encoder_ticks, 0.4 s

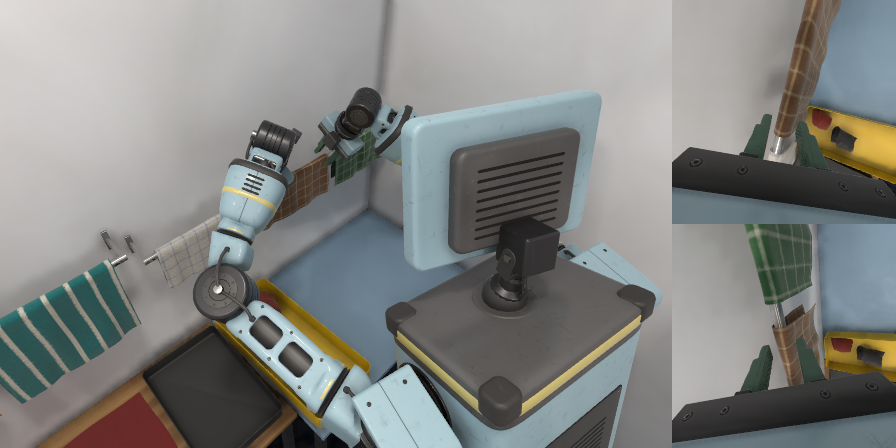R joints 115 0 -52 49 56 -91 -67, 685 -14 447, 49 22 -85, -81 -24 -53, 33. L joints 121 27 -71 75 75 -96 -31, 637 175 452, 47 -4 -88, -86 -24 -45, 34. Torso joints 463. Base. Camera -122 456 1099, 60 -39 -70, -52 -85 2
3352,2044,1461,2603,2686,1012,1289,33,3428,2357,1244,2905,2898,961,1691,34,463,0,0,2048

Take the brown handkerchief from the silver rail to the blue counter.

3335,2056,1458,2636,2678,1020,1302,33,3424,2333,1249,2835,2926,945,1658,34,463,0,0,2048
